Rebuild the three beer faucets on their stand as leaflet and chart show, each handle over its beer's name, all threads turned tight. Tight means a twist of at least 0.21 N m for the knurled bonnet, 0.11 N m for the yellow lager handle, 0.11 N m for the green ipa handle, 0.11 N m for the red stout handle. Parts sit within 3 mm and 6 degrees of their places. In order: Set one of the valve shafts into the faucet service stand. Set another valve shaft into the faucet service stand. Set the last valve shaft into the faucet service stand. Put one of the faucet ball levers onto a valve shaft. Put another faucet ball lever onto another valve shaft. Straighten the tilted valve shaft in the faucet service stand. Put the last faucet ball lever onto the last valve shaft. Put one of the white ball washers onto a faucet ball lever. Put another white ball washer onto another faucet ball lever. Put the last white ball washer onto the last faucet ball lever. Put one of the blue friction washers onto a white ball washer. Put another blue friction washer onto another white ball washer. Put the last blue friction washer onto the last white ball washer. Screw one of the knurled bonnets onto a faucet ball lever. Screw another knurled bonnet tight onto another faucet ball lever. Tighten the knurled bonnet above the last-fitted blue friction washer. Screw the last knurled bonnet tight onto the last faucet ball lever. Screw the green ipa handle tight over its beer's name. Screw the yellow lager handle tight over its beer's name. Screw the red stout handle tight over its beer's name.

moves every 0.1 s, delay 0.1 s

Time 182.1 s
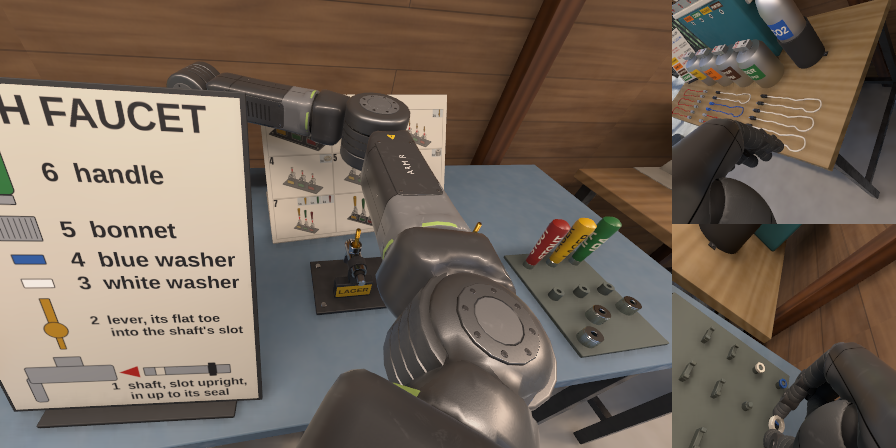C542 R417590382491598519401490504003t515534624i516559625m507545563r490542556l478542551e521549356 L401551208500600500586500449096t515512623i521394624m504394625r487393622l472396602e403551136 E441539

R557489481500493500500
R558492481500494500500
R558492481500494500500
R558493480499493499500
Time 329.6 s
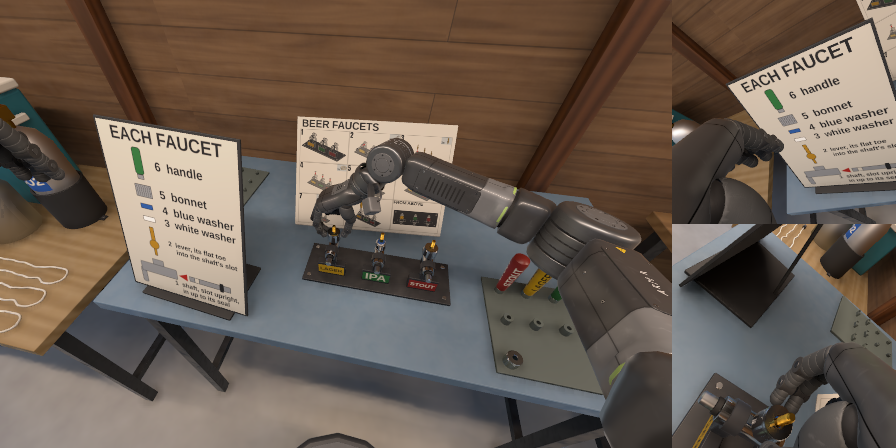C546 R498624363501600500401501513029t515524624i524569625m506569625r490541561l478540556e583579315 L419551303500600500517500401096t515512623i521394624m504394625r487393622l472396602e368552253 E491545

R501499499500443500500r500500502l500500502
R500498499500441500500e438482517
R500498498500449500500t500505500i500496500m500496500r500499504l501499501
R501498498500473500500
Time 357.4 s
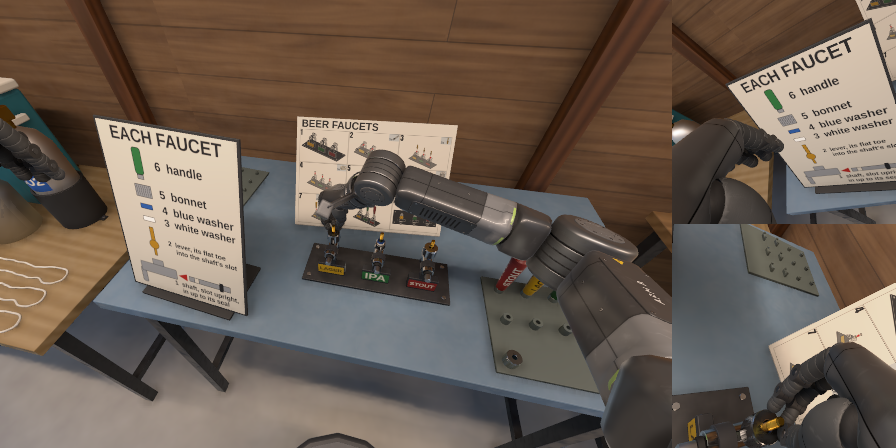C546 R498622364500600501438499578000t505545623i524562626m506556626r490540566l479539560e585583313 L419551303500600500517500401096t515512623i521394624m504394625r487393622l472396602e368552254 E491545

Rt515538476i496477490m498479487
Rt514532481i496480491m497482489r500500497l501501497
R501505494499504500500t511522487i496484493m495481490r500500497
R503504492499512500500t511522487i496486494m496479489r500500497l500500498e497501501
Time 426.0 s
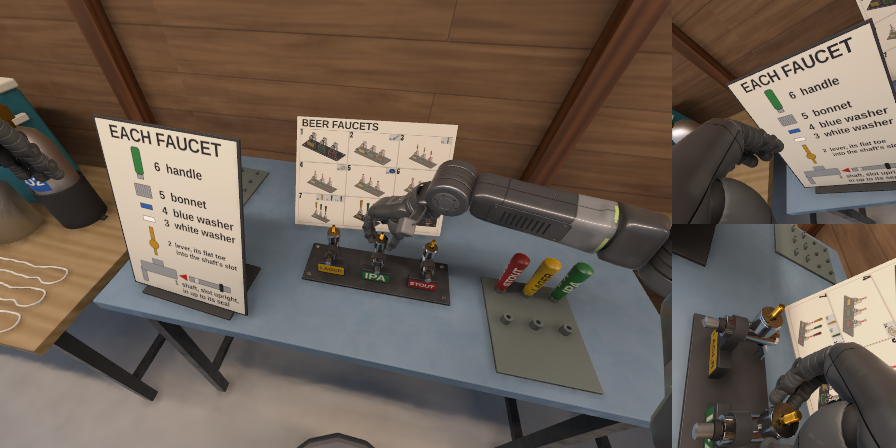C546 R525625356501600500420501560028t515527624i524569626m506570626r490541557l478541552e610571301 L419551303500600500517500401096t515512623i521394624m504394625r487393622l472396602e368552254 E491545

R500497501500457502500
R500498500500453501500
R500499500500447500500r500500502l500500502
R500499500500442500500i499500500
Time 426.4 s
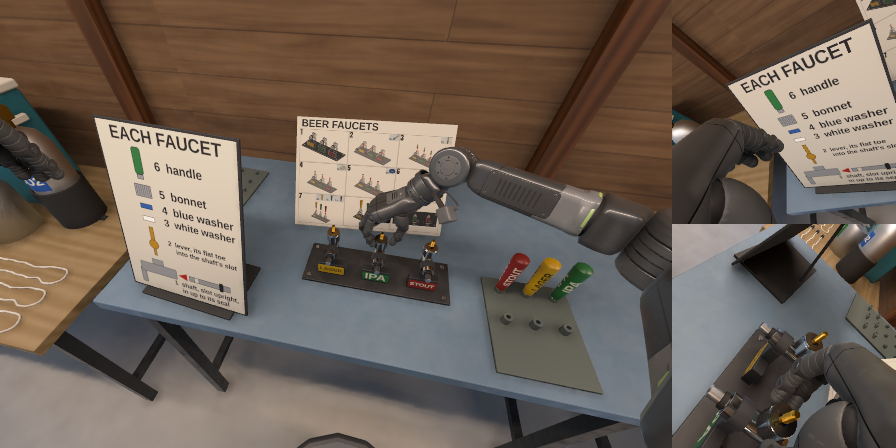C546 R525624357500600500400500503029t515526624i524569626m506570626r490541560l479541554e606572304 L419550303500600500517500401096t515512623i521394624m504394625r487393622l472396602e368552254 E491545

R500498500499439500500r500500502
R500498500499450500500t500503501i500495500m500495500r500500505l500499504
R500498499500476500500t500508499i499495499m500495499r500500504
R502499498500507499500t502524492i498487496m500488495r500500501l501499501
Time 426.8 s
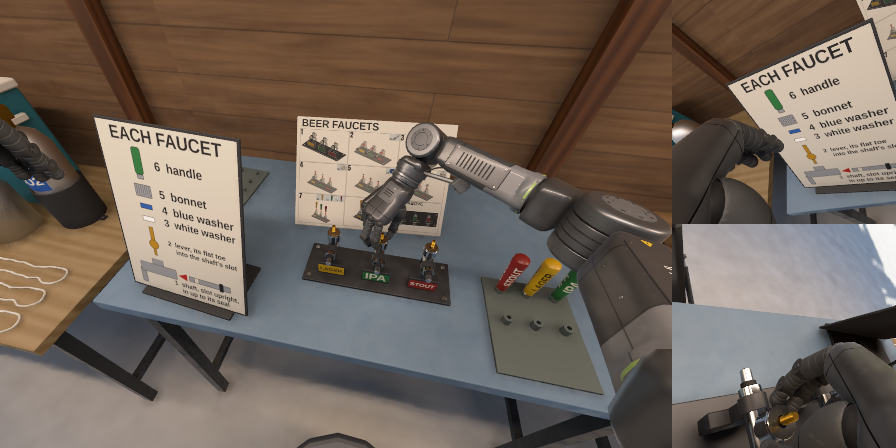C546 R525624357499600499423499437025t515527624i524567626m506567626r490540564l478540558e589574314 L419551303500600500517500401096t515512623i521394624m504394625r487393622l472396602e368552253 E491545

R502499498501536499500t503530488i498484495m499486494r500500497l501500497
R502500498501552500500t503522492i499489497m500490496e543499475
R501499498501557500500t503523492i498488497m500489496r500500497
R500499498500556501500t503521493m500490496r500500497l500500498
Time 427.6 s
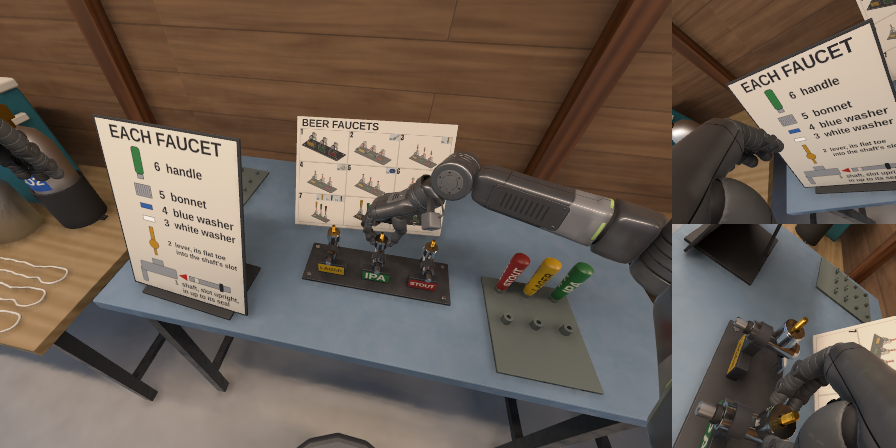C546 R525624357500600499411500546021t515530624i524566625m506566625r491540559l479541553e609571301 L419550303500600500517500401096t515512623i521394624m504394625r487393622l472396602e368552254 E491545

R499500498501544500500t502513496i499492498m500493498l500501498
R499500498501547500500t503517495i499490497m500491497r499501499
R499500498500552500500t503520493i498488496m499489496r499501499
R499500498500556500500t504522492i498487496m499488495
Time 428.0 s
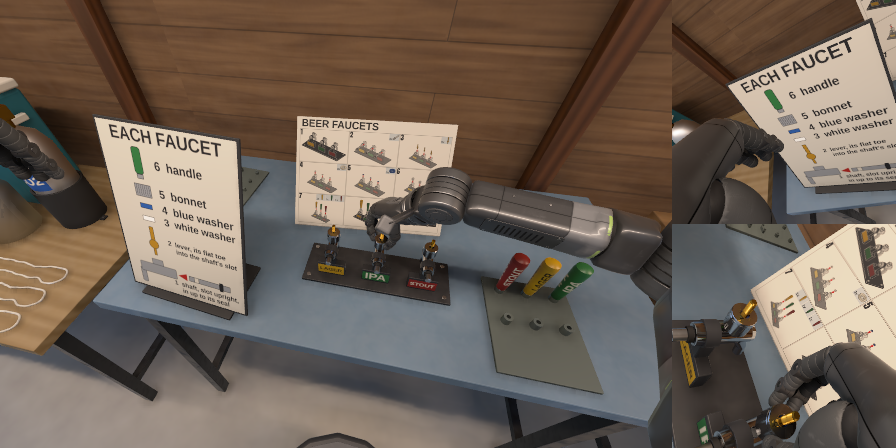C546 R525624357500600500454500589021t515530624i524566625m506566625r490541557l478542551e609573301 L419550303500600500517500401096t515512623i521394624m504394625r487393622l472396602e368552254 E491545

R499500499501559500500r500502499
R500499499501550499500m500489496
R500499499501530499500
hold
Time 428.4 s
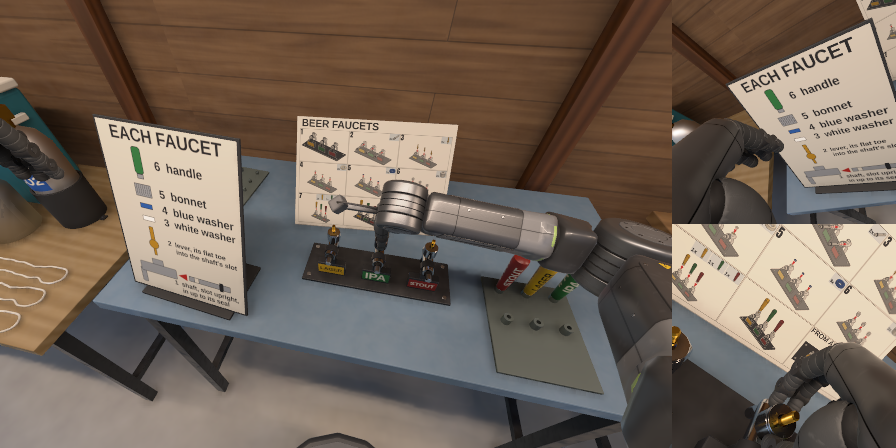C546 R525624356500600500522500597020t516530624i524565625m506565624r490543556l478542551e597580308 L419550303500600500517500401096t515512623i521394624m504394625r487393622l472396602e368552254 E491545

Rt502519494i498489497m500490497
hold
Rt501514496i498492498m500493498
R500499499500496500500t501506499i499497499m500497499
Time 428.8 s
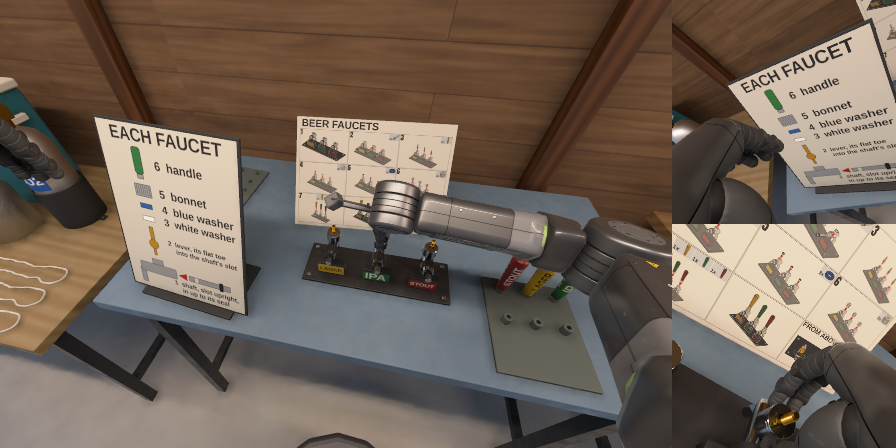C546 R525624356500600500526500596021t516530624i524566625m506565625r490543556l478542551e594581309 L419550303500600500517500401096t515512623i521394624m504394625r487393622l472396602e368552254 E491545

R500499499500491500500t500500499i500501500m500500499
R501500498499473500500t500499500m500501500e522489489
R501500498499454500500t500499500i500501500m500502500
R501499499500446501500t500498500i500502500m500502500
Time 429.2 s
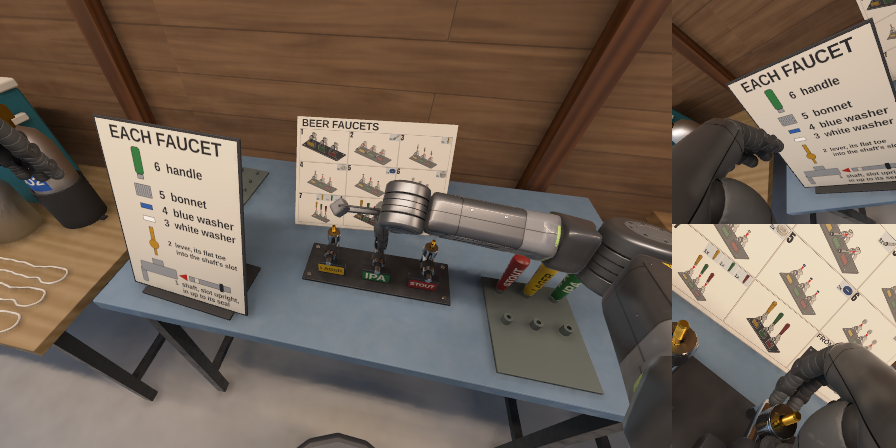C546 R525625356501600499503501600024t516528624i524567625m506567625r490543556l478542551e598579308 L419551303500600500517500401096t515512623i521394624m504394625r487393622l472396602e368552253 E491545

R501499499500446501500e529481482
R501498499500450501500
R501497500500454501500i500499500
R501498500500456501500
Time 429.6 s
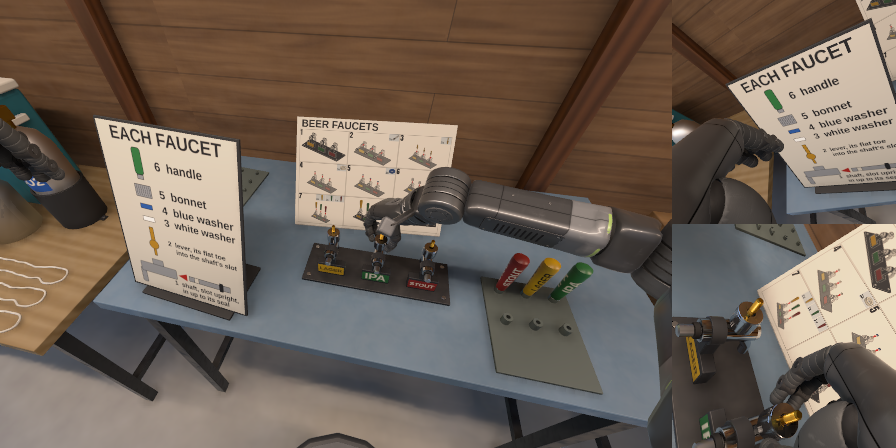C546 R525625356501600499436501577028t516526624i524569625m506569625r490543556l478542551e609572301 L419551303500600500517500401096t515512623i521394624m504394625r487393622l472396602e368552254 E491545

R501498501500458501500
R501498500500457501500
R500498500500456501500
R501499500500451501500t500499500m500499500r500499502l500499501
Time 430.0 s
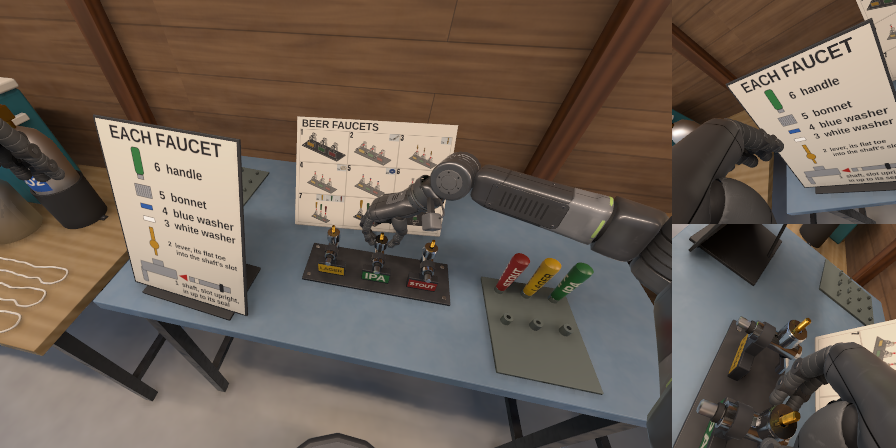C546 R525624357501600500404501529027t516526624i524568625m506569625r490543556l478542551e608571302 L419551303500600500517500401096t515512623i521394624m504394625r487393622l472396602e368552253 E491545

R501499500500444500500
R501499500500440500500r500498503l500499503
R500498500500440500500t499499501i499500500m500501500r500498509l501498508
R500498499500461500500t499503501
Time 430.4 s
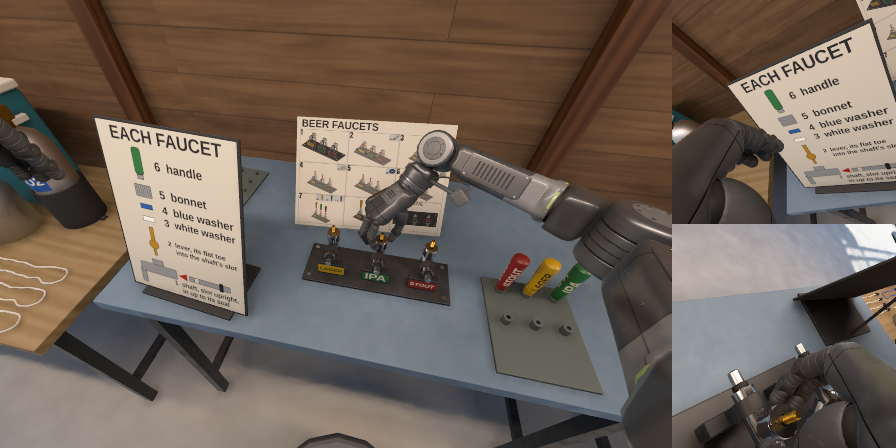C546 R525625357500600500410500456028t515526624i524568625m506569625r490541559l478540553e596574310 L419551303500600500517500401096t515512623i521394624m504394625r487393622l472396602e368552253 E491545

R500498499500487500500
R502500498500520499500t501507498i500496499m500496499r500500501l500500501
R502500498500544499500t502521493i499488497m500488496r500500497l500501498e537498480
R502500498500556500500t505535484i498481494m499482493l501500497
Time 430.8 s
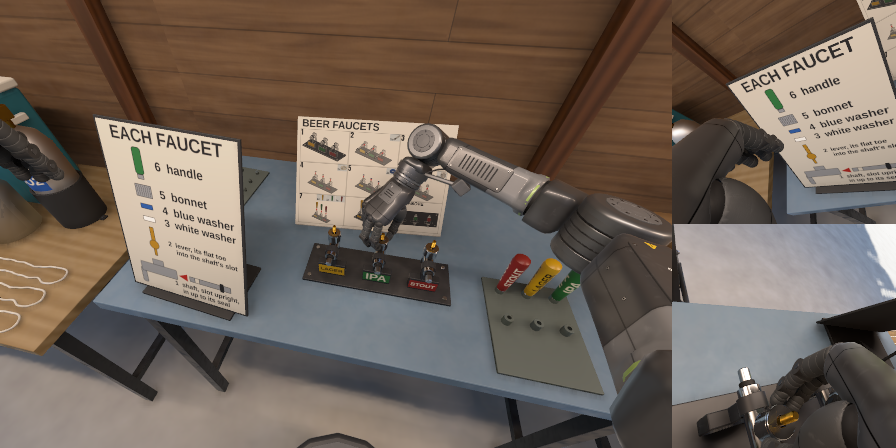C546 R525624357500600500413500451024t515529624i523567625m506568625r490540566l479539560e591574313 L419551303500600500517500401096t515512623i521394624m504394625r487393622l472396602e368552253 E491545

R501499498501558501500t506540480i497479492m499480491r500500497l501500497
R500499498501553501500t507537481r500500497l501501497
R499499499501548501500t506536483r500500497l501500498
R499499499500544500500t506532486i498481494m500483493r500500497l500500498
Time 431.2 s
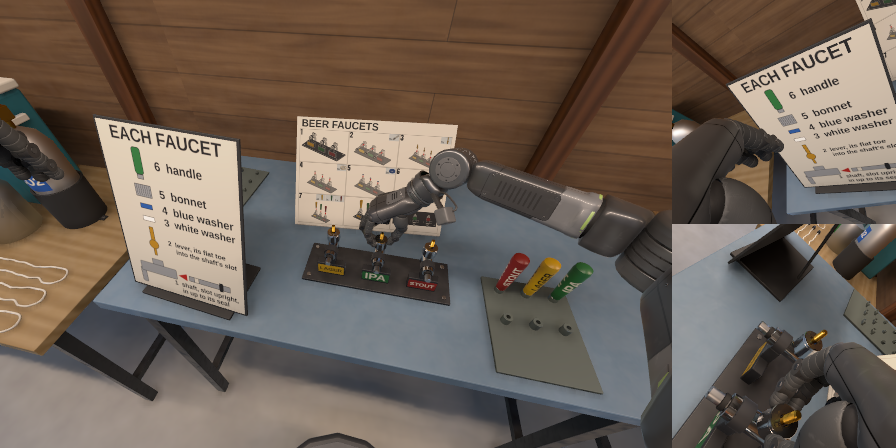C546 R525625357500600500403500523019t514532623i523565625m505566624r490540562l479540555e606572304 L419550303500600500517500401096t515512623i521394624m504394625r487393622l472396602e368552254 E491545

R499499499500543500500t505528488i498484495m501485494r500500497l500500498
R500500499500543500500t505523491i498487496m501488496l500500498
R499500498501544500500t504517494i498491497m501492497r500501498l500501498
R499500498501548500500t503512496i498493498m500493498r500501498
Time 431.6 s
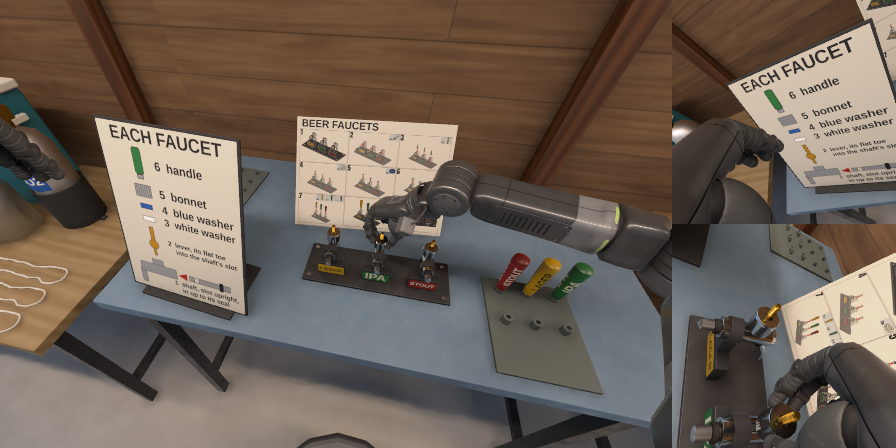C546 R525624356500600499432501573020t514531623i525565625m506566625r490540558l479540553e610571300 L419551303500600500517500401096t515512623i521394624m504394625r487393622l472396602e368552254 E491545

R499500499500552500500t503509498i498494499m500494499l500501499
R500500499500556500500t503512497i498492498m500493498r499501499l500501499
R500500499500559500500
R500500499500542499500t501506498i499496499m500497499r500501500
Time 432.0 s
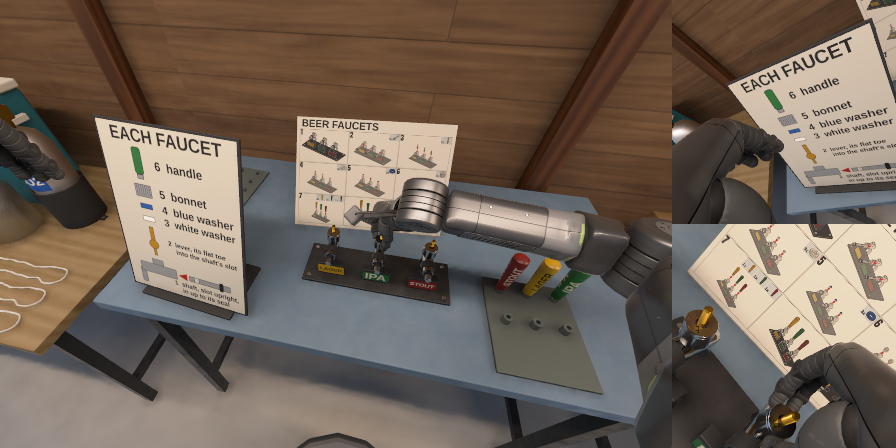C546 R525624356499600500497500600021t515530624i524566625m506566625r490541557l478541551e603576305 L419551303500600500517500401096t515512623i521394624m504394625r487393622l472396602e368552254 E491545

R500499499500515499500t499500500i500501500m500501500r501499500l500499501
R501500499500483499500t500499500m500502500
R502500498499458500500t500499500i500502500m500502500e531485483
R502500498499446500500t500499500i500502500m500502500
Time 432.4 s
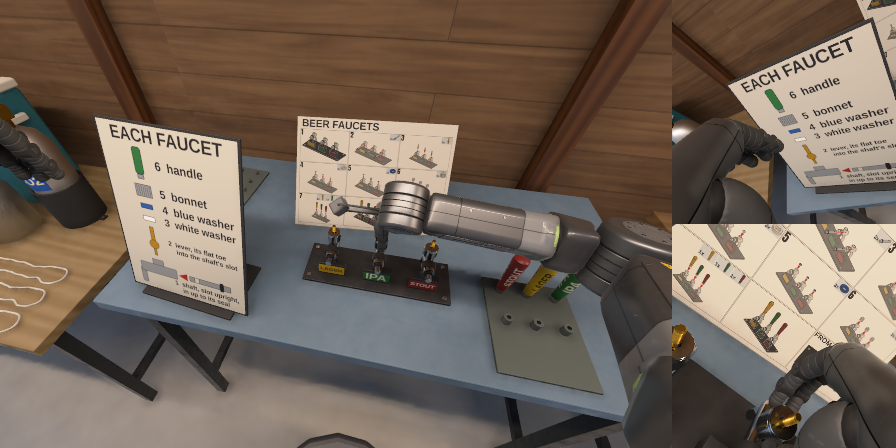C546 R525625356500600500506500600025t514528624i524567625m506568625r491541557l478540552e598579308 L419551303500600500517500401096t515512623i521394624m504394625r487393622l472396602e368552253 E491545

R502498499500445500500e530479482
R501499499500449501500i500501500
R501498500500453501500
R501498500500456501500
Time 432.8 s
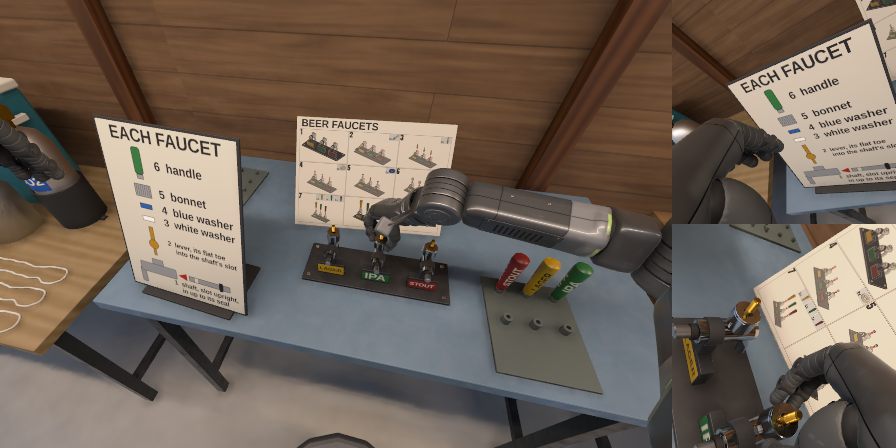C546 R525625356501600500439501579027t514527624i524569625m506570625r491540557l478540552e609572301 L419550303500600500517500401096t515512623i521394624m504394625r487393622l472396602e368552254 E491545

R501498501500458501500i500499500
R501498501500457501500
R500498500500456501500
R500498500500452501500m500498500
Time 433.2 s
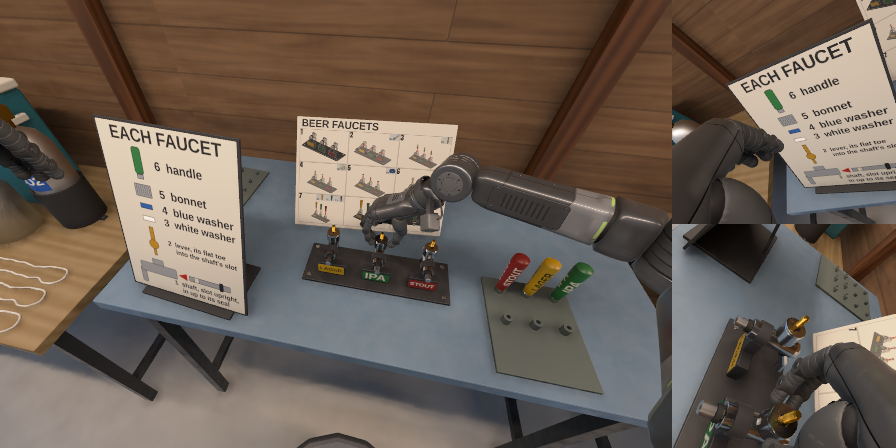C546 R525624357501600500405501532027t514527624i524568625m506570625r491540557l478540552e609570302 L419550303500600500517500401096t515512623i521394624m504394625r487393622l472396602e368552254 E491545

R500499500500446500500
R501499500500440500500t500498500m500499500r500500502l501500501
R501498500500438500500t501499500r500500504l501499503
R500498500499456500500t501500500r499500509l501499507
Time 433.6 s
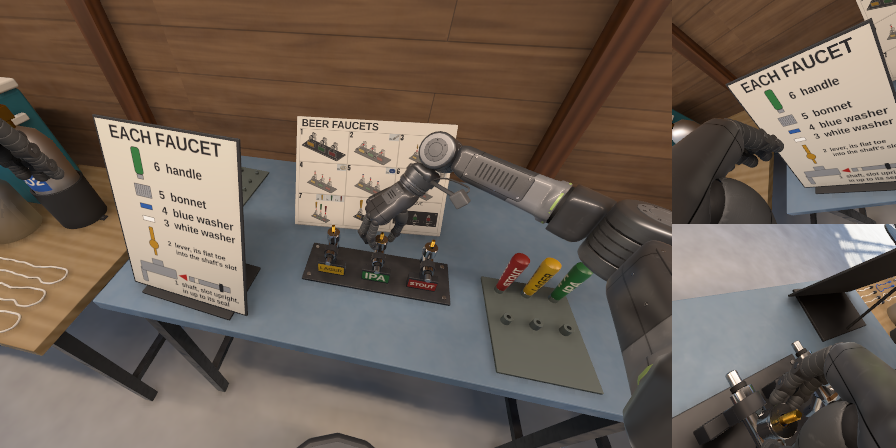C546 R525624357500600500409500459028t514526624i524568625m506569625r491540558l479540553e597573310 L419550303500600500517500401096t515512623i521394624m504394625r487393622l472396602e368552254 E491545

R500498499500482500500t502513498i499494499m500493498r499500506l500499505
R502500498500514499500t503528491i498486496m499486495r499501501l500500501e513497494
R502500498501540499500t505539481i497479492m499481491r500500497l500500497
R501499498500554500500t506538481r500500497
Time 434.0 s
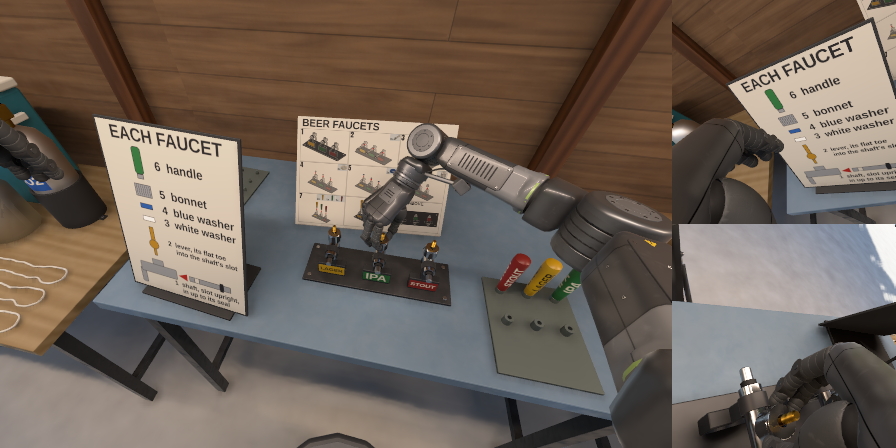C546 R525624357500600500415500448020t514530624i524566625m506566624r490541563l479539558e590573313 L419551303500600500517500401096t515512623i521394624m504394625r487393622l472396602e368552253 E491545

R501499498500558500500t506536483i497481493m500482493r500500497l501501498
R500499498500555500500t505532486i497483495m500484494r500500497l501501498
R499500498501549500500t504527489i498485496m500486495l501501498
R499500498501544501500t504522492i498488497m500489496r500501497l500500498
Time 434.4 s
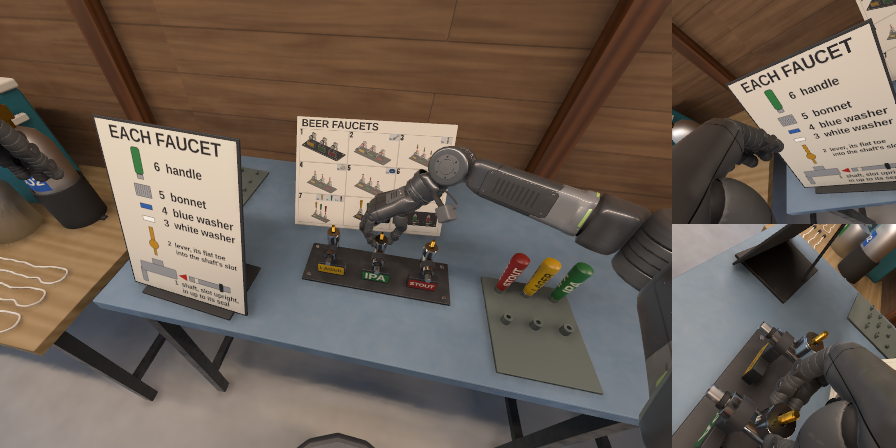C546 R525624357501600500402501520020t514531624i524566625m506566625r490540560l479540554e605572304 L419550303500600500517500401096t515512623i521394624m504394625r487393622l472396602e368552254 E491545

R500500498501543501500t503515496i498492498m500493498l500500498
R499500498500543500500t502510497i498494498m500495498r500501498
R499501498500544500500t502506499i499496499m500497499r500501498l500501499
R499501498500547500500t502505499
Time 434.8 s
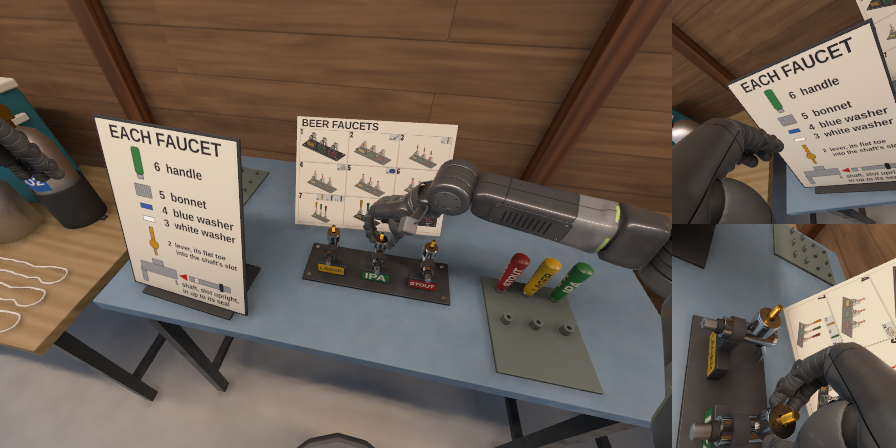C546 R525624357500600499429501571021t514530624i524566625m506566625r490541557l479540552e610571300 L419550303500600500517500401096t515512623i521394624m504394625r487393622l472396602e368552254 E491545

R499500498501551500500t502509498i499495499m500496499r499501499
R499500498501556500500t503515496i499492498m500493498l500501500
R500500499501559500500t503517494i499490497m500492497e461517524
R500500499500548499500r500501500
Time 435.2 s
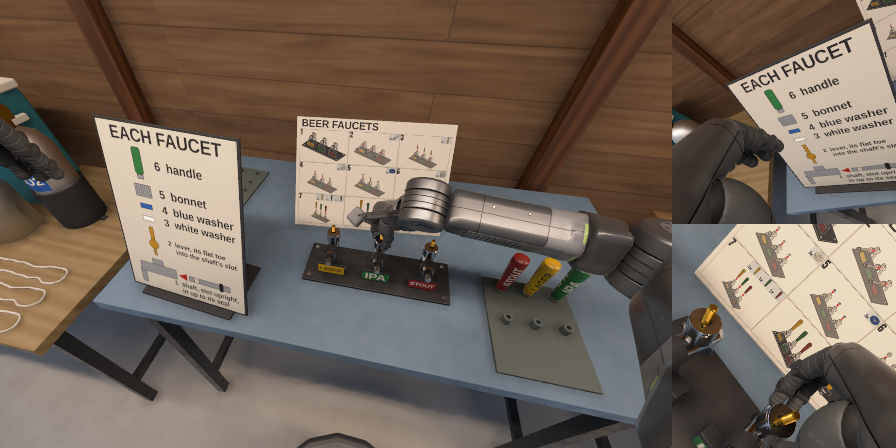C546 R525624356499600500493500600021t515530624i524566625m506566625r490542556l478542551e604576304 L419550303500600500517500401096t515512623i521394624m504394625r487393622l472396602e368552254 E491545

R500500499500526499500t502515495
R500500499500509499500t502517494m500492497
Rt503520494i498489497m500490497
Rt504521493l500500499
